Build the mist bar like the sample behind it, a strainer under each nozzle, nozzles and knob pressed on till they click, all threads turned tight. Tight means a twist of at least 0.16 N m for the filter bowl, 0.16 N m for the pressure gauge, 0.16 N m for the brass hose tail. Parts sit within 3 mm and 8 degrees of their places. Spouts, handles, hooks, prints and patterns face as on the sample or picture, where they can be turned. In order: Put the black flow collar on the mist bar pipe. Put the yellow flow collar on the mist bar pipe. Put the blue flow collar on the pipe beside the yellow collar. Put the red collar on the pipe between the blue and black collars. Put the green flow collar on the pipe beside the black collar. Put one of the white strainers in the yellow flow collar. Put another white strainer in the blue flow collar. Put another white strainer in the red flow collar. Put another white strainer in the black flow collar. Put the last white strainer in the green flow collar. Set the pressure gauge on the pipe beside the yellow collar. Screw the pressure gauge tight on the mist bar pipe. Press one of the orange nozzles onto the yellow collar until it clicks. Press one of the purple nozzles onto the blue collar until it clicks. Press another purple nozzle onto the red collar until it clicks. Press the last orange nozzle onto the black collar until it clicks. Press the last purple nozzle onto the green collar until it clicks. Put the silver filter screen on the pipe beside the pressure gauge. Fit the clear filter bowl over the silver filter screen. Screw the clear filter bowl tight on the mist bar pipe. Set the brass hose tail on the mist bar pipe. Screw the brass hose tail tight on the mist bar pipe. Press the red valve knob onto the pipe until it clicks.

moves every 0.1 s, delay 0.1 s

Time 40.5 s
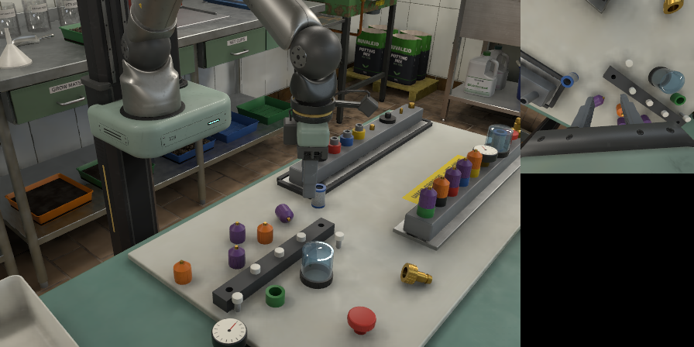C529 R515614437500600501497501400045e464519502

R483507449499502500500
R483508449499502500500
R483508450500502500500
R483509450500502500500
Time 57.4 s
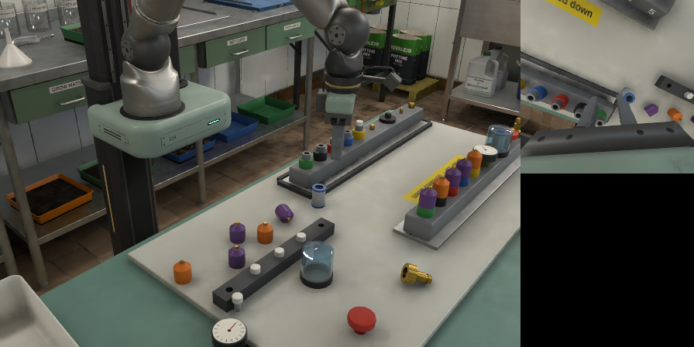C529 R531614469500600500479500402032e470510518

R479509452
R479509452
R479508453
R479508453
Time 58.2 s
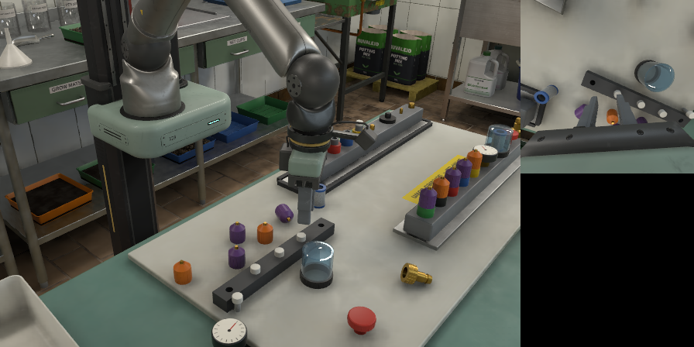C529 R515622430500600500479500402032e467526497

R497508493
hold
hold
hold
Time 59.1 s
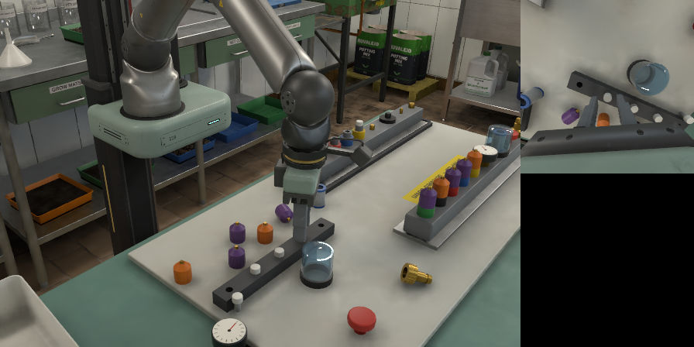C529 R514627428500600500479500402032e467528494

R500506500
R500502500
hold
hold
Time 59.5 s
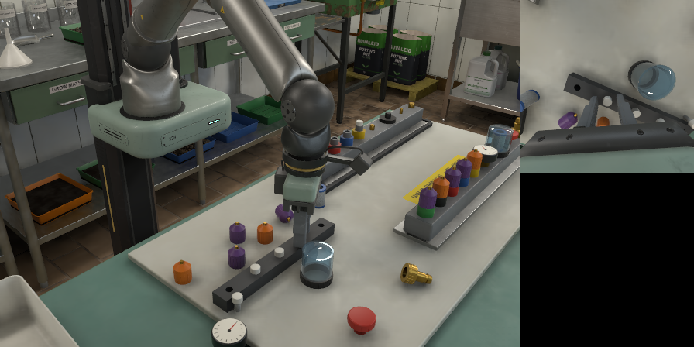C529 R514629428500600500479500402032e468529494

R500500500500500499468
hold
R500500500500500500500
hold
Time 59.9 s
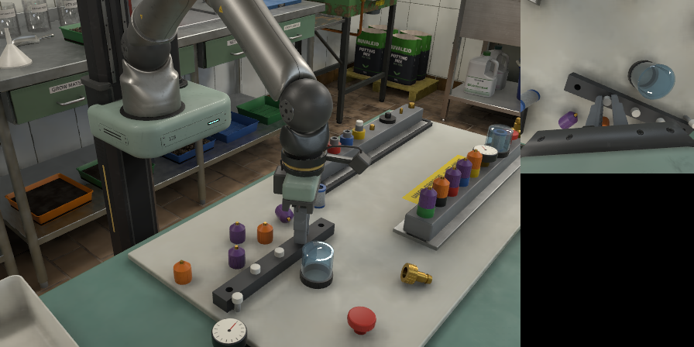C529 R514629428500600500479500402014e467529494

hold
hold
R500487500
R501475502
R505473514
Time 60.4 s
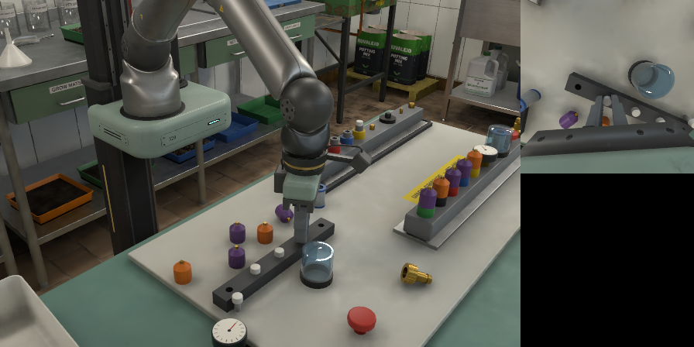C529 R514625428500600500479500402014e466526496

R511479527
R515484539
R517487545
R519489548
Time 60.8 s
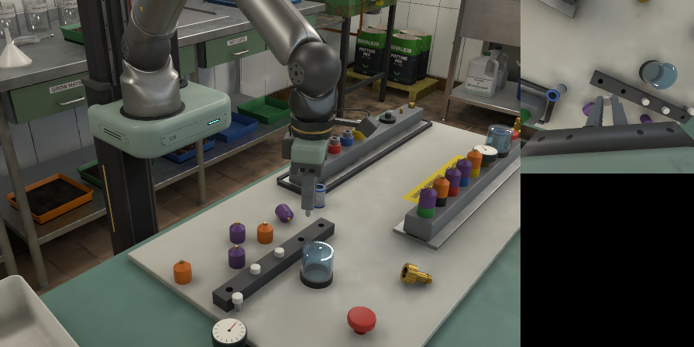C529 R519616442501600499479500402014e467517506

R519490549
R519490549
R519489549
R519489549
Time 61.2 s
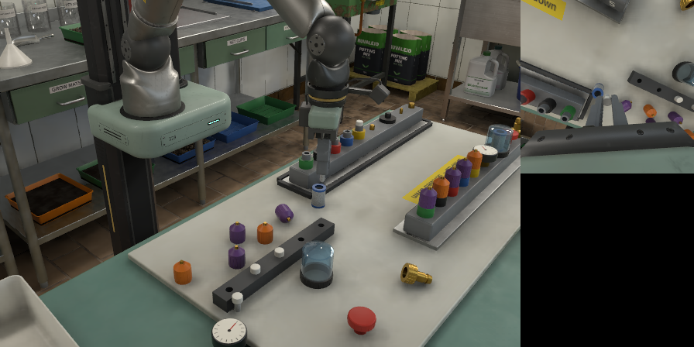C529 R527612464501600499479500402014e468509518

R518490549
R518490549
R519490549
R519490548
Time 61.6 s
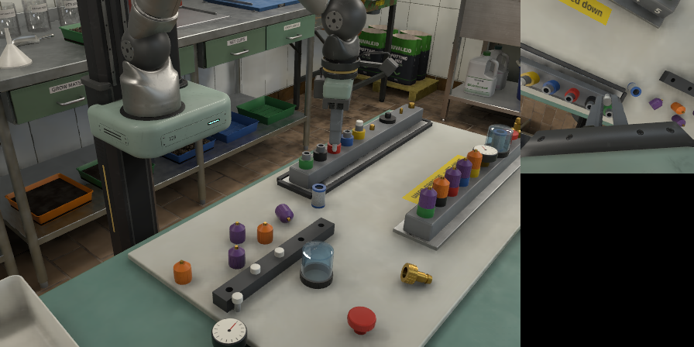C529 R536606488501600499479500402014e468503529

R518492548
R517499544
R515507537
R509512521
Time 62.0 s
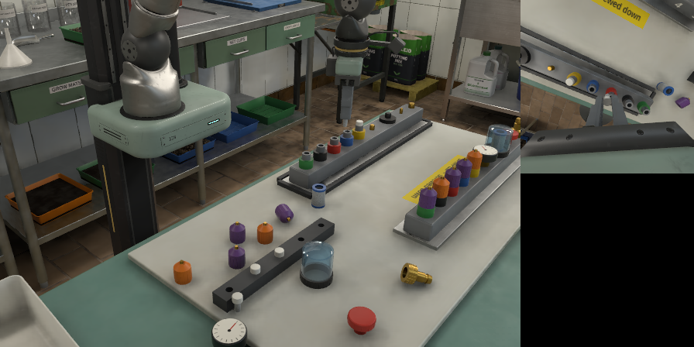C529 R542605506500600500479500402014e470502537

R503512508
R500508501
hold
hold
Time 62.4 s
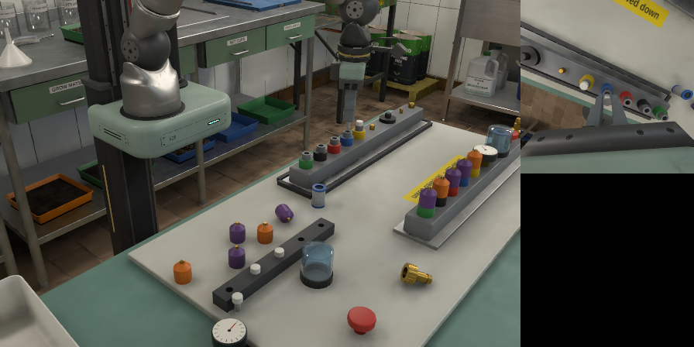C529 R543609510501600500479500402014e471503536

hold
hold
R500501500
R500503500
R499504500
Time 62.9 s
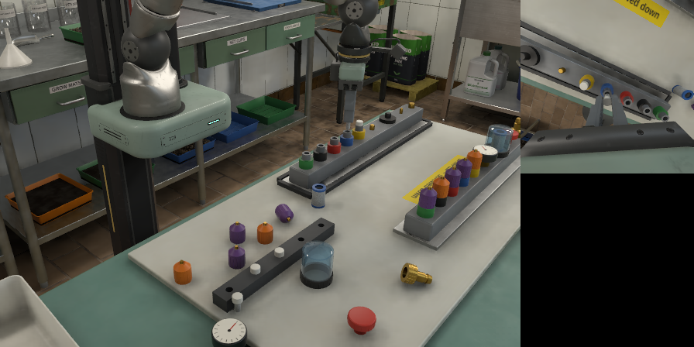C529 R543610510500600500479500402014e471503536

R499505500
R500506499
R501506499
R500505500
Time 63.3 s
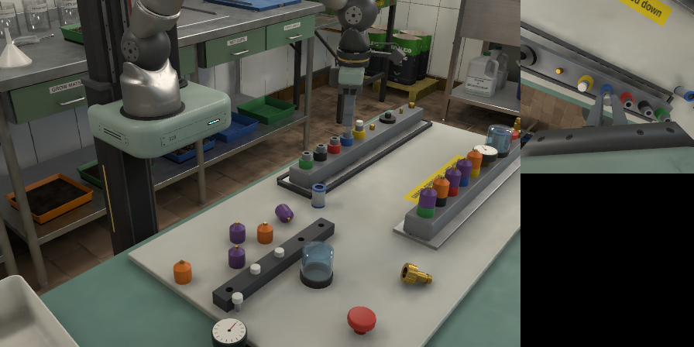C529 R543613510501600500479500402014e472504536

R500505501
R500506500
R500506500
R500506500
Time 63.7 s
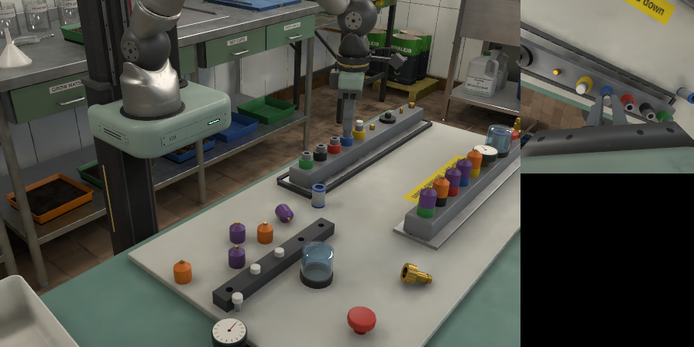C529 R543615510500600500479500402014e473504535

hold
hold
hold
R500500500500500500518
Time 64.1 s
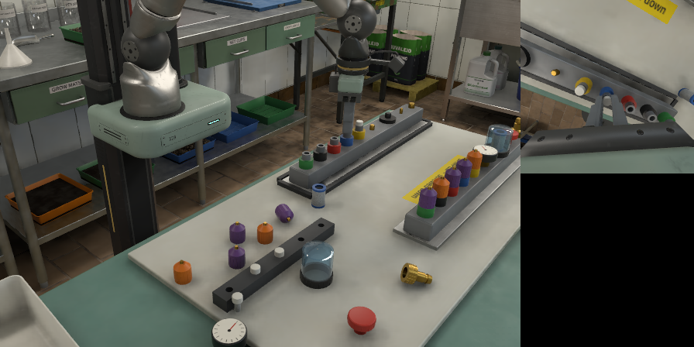C529 R543616510501600500479500402019e474505535

hold
hold
hold
R500498500
R500492500
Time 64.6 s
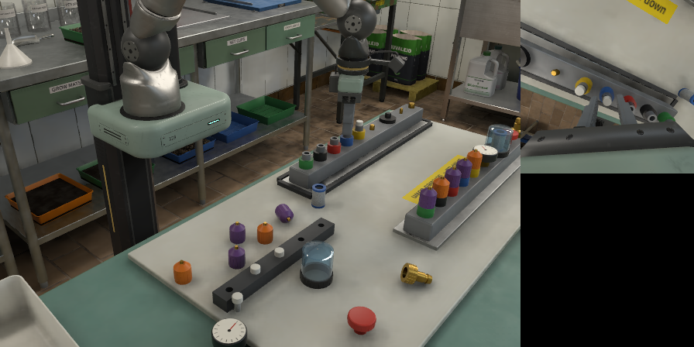C529 R543616510500600500479500402032e474505535

R498485497
R494480486
R488481474
R483491461
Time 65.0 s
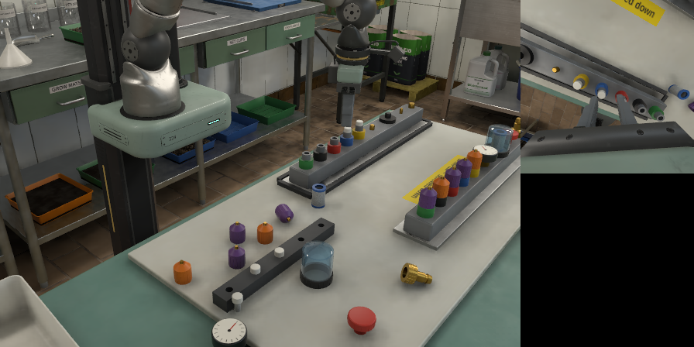C529 R541608504501600500479500402032e469502535

R480501454
R479507451
R479508452
R478509452
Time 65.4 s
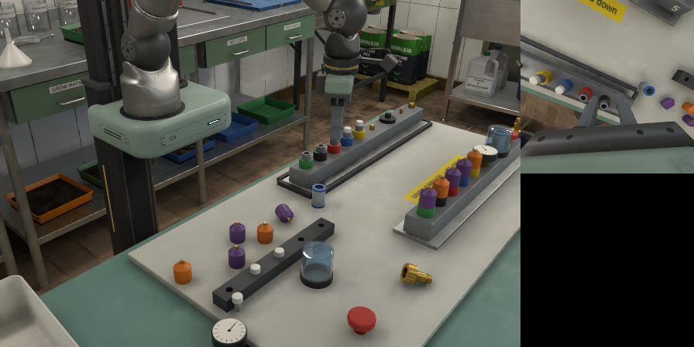C529 R532610483500600500479500402032e467505526

R478509452e500509479
R478509452
R479508452
R479508452
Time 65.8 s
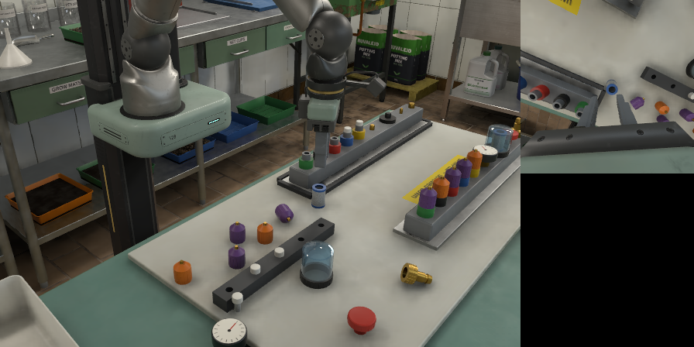C529 R522614458500600500479500402032e467509516

R479508452
R479509452
R478509452
R479509452
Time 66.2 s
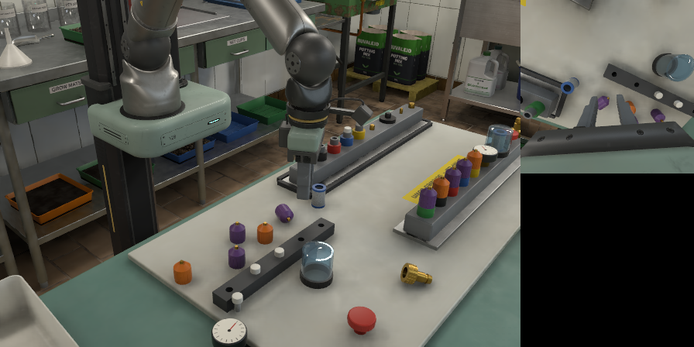C529 R512618437500600500479500402032e465517504

R479509453500500501500
R481510457
R484511465
R490511478
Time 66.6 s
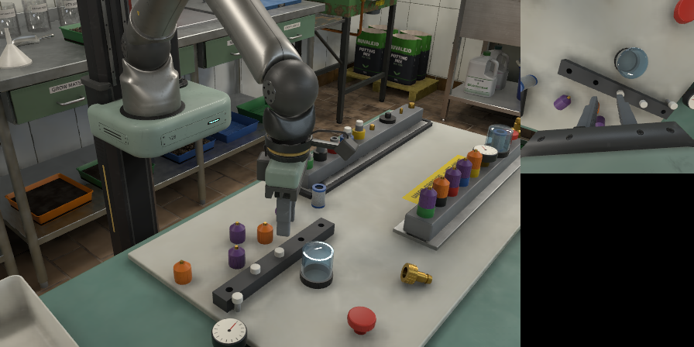C529 R505622419499600501479500402032e463528492

R496509490
R500505497
hold
R500500500
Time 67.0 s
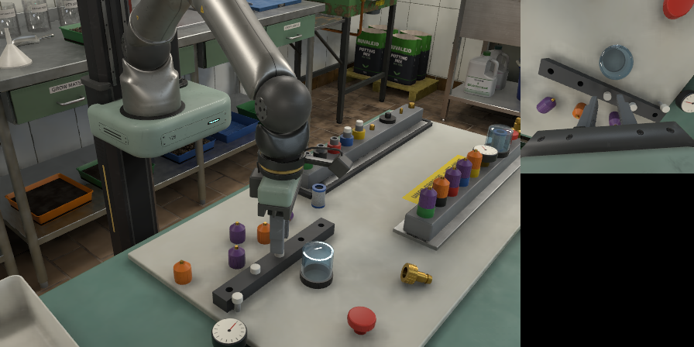C529 R505624418499600500479500402032e463531490

hold
R500501500
R500506500500500499500
R500511501
R500511501
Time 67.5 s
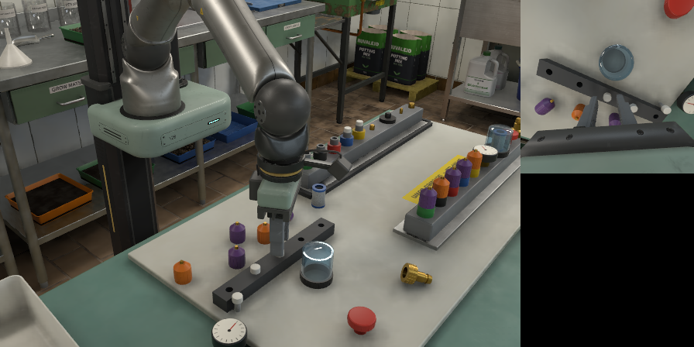C529 R504627418500600500479500402032e463532490

R500508500
R500504500
hold
hold
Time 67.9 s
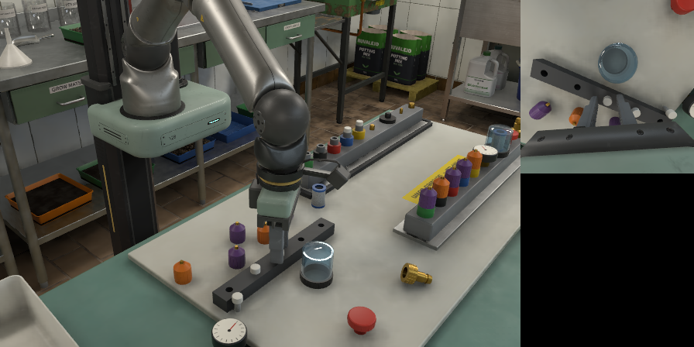C529 R505629418500600500479500402032e464532489

R500500500500500500468
hold
hold
hold
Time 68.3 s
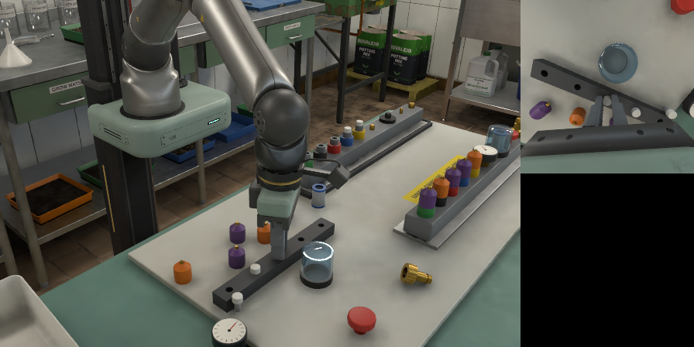C529 R505629418500600500479500402014e464532489

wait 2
R500487500
R501474502
R505473514
R511479527
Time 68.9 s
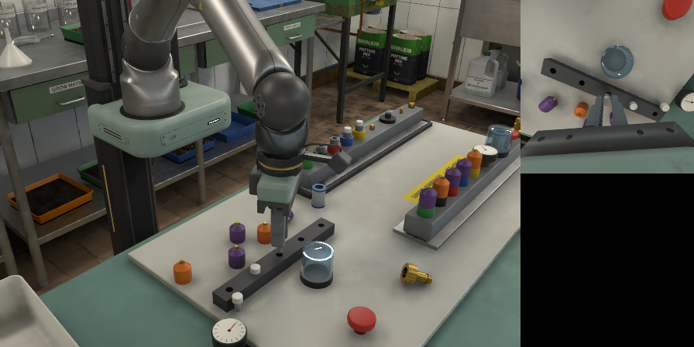C529 R505621420501600500479500402014e463527492

R516484539
R519487547
R520489550
R519490550
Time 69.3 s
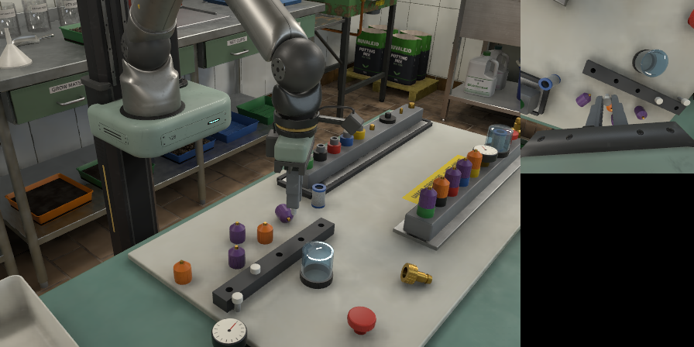C529 R514614443500600500479500402014e464516505

R519490549
R519490549
R519490550
R520489549
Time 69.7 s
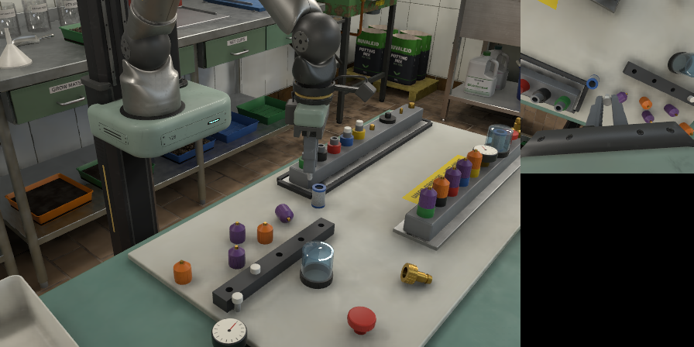C529 R521610462500600500479500402014e464507518

R520489549
R519490549
R519490550
R520492549
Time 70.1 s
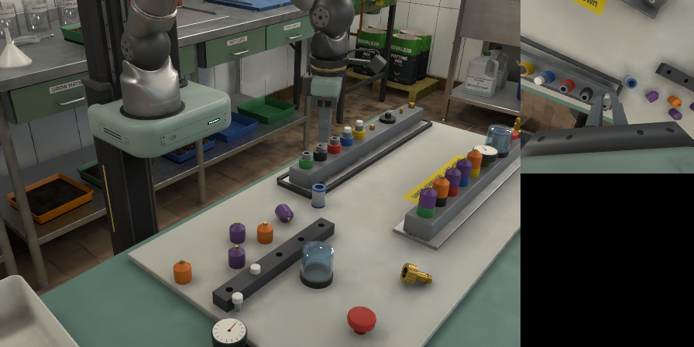C529 R530605487500600500479500402014e464501529

R518499545
R515507538
R509512523500500500500
R503513508
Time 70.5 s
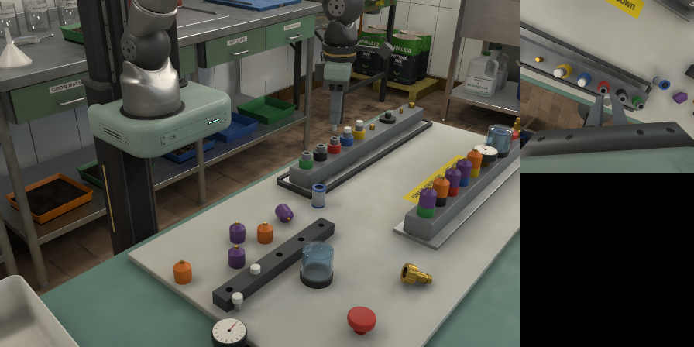C529 R535607501500600500479500402014e466501535

R500508501
hold
hold
hold
hold
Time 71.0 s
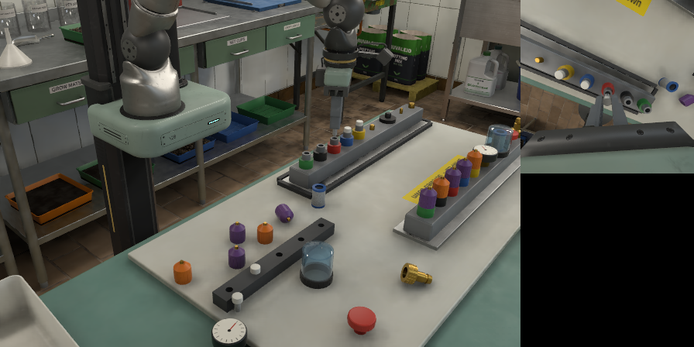C529 R535610501500600500479500402014e467501534

R500501499
R500502499
R500504500
R500505500
R500506500
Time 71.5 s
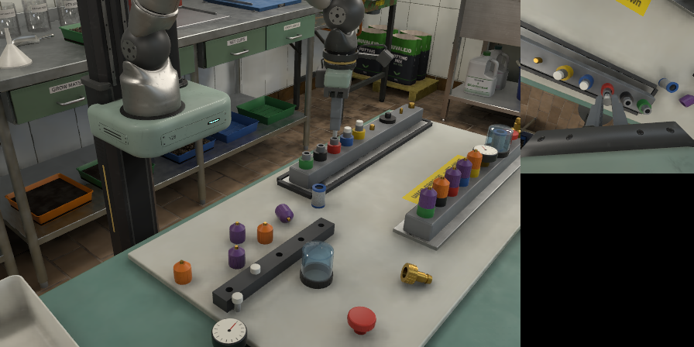C529 R535611501500600500479500402014e468502534

R500506500
R500506500
R500506500
R500505500
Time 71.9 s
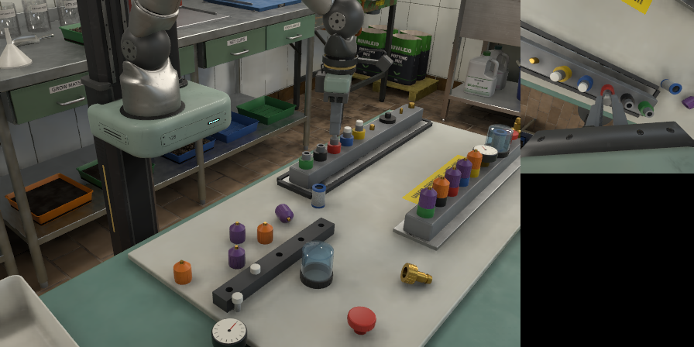C529 R535613501500600500479500402014e469502533

R500505500
R500505500
R500504500
hold
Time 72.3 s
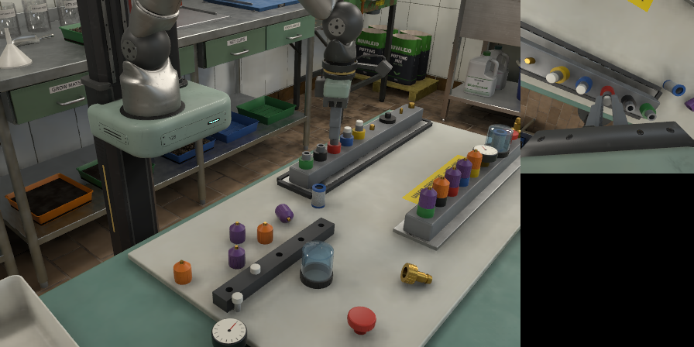C529 R535616501500600500479500402014e470503533

hold
R500500500500500500518
hold
hold
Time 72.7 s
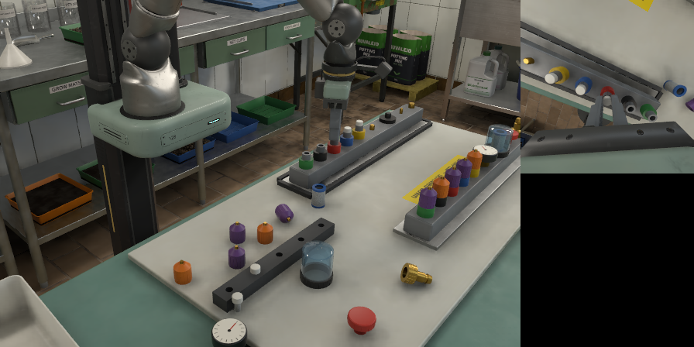C529 R535616501500600500479500402032e470503533

hold
hold
R500495500
R500488499
R496482491
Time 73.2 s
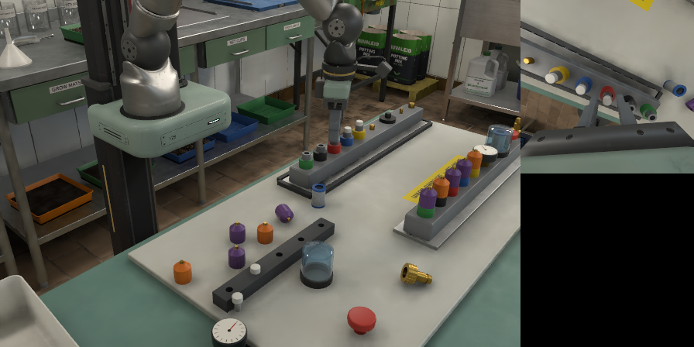C529 R535613501500600500479500402032e469502533

R491479480
R485485467
R481496457
R478505452
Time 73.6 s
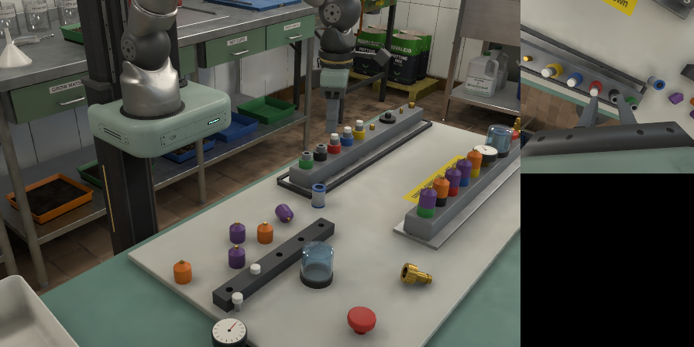C529 R531607490500600500479500402032e465502529

R478508451
R478508451
R478508451
R478509451
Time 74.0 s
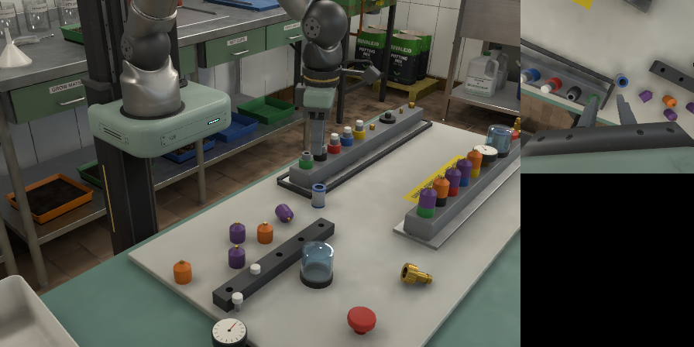C529 R520611465500600500479500402032e464506519

R478509451
R478509451
R478509451
R478509451
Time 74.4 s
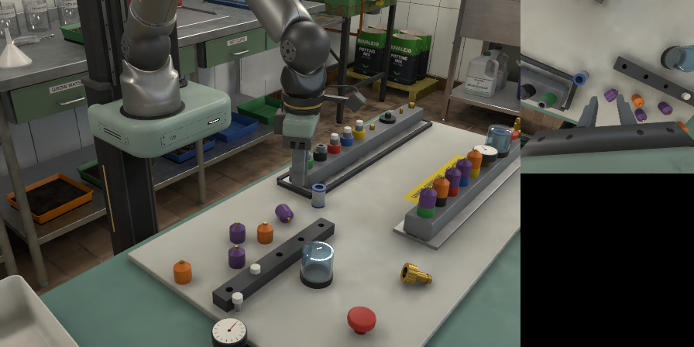C529 R512614446500600500479500402032e462513506

R478508452
R478508452
R478509452
R479510454
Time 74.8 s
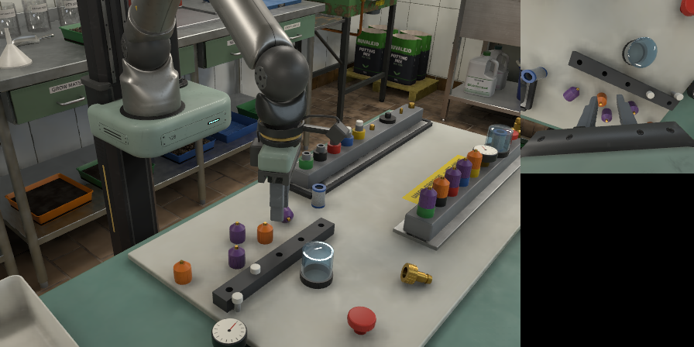C529 R501619421500600500479500402032e460524494

R481511458
R487511470
R493510484
R498507494
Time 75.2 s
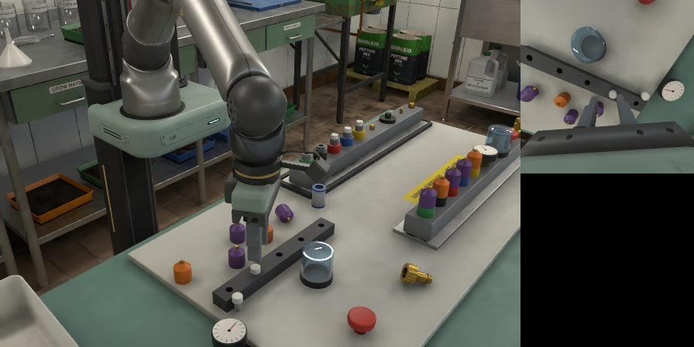C529 R495623408500600500479500402032e459535485

hold
R500500500
hold
hold
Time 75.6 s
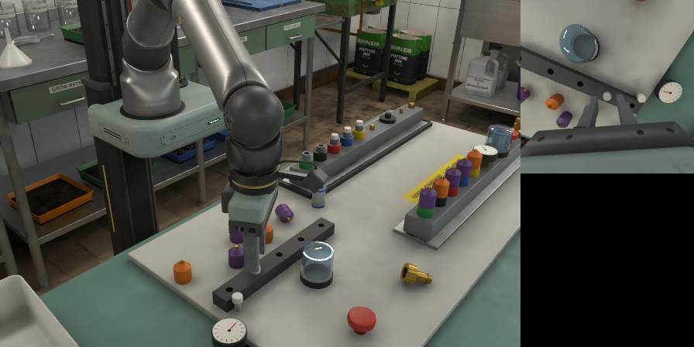C529 R495624407500600500479500402032e459536485

R501504500
R501509500
R500511500
R500510500
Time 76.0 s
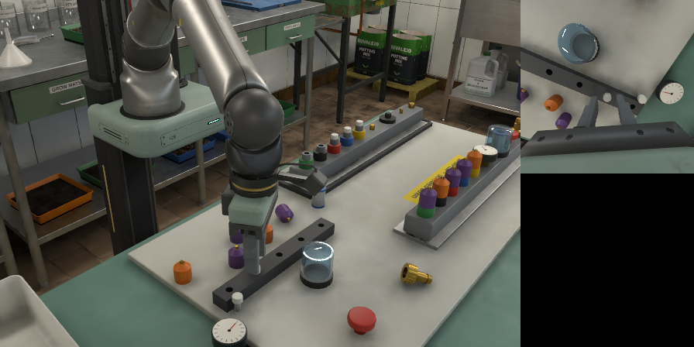C529 R495627407500600500479500402032e459537484

R500506500
hold
hold
R500500500500500501468
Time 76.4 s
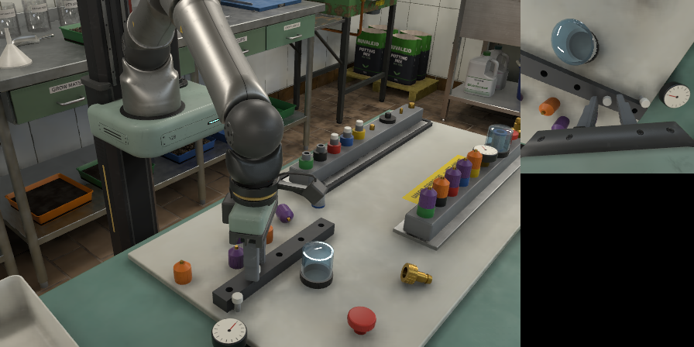C529 R495629407500600500479500402032e459538484

hold
hold
hold
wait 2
R500487500
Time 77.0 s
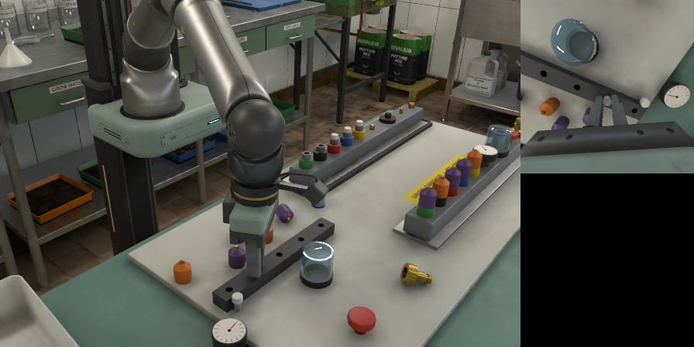C529 R495629407499600500479500402014e460538484

R501475503
R506473515
R511479528
R516484540
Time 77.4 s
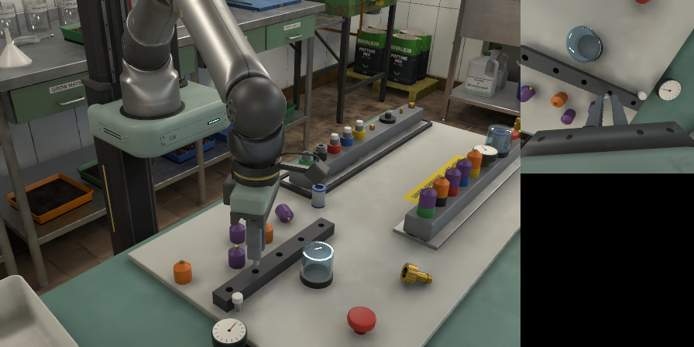C529 R497620412500600500479500402014e459529490

R519487548
R520489550
R520489550
R520490550
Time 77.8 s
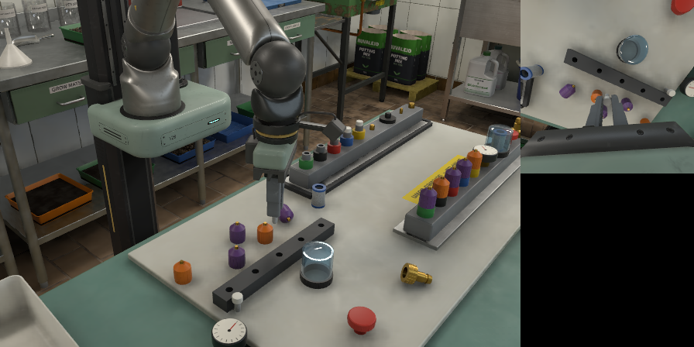C529 R506613435499600499479499402014e461515503

R520490551
R520490550
R521489550
R521489551
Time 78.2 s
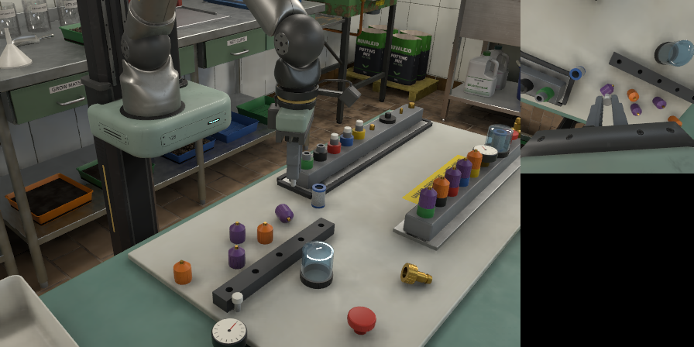C529 R513609455499600499479499402014e461506517

R520490551
R520491550
R520492549
R518498546
